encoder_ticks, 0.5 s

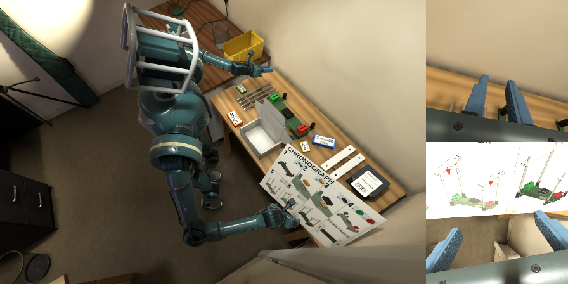R joints 2 45 -6 99 -128 65 -42, 470 -360 872, 45 20 -87, 72 -65 22, 104. L joints -16 64 -7 119 -13 -44 -84, 486 425 1010, 91 23 -34, 33 -91 26, 26. Torso joints 493. Base. Camera 260 -511 1896, -11 47 -87, 99 -1 -13
2071,2555,1977,3172,592,2788,1572,104,1862,2779,1969,3405,1902,1546,1093,26,493,0,0,2048

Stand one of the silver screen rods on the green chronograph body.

2071,2554,1977,3173,592,2788,1572,104,1857,2801,1865,3421,2005,1375,1011,26,493,0,0,2048
